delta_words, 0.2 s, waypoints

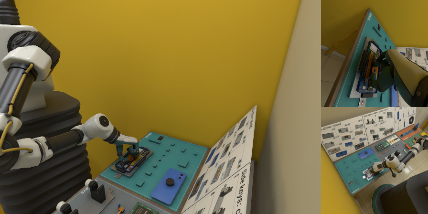R -120 499 626, 24 94 -22, 68 0 73, 10, tips 18 29 107, 18 64 108, 7 44 67, -9 41 60, -22 40 54. Base. Camera 521, 0 37 93, 100 -1 0

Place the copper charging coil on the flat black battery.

R right 1 down 2 close 10t500503499i501496499m500500500r500500500l500500500 B500500500
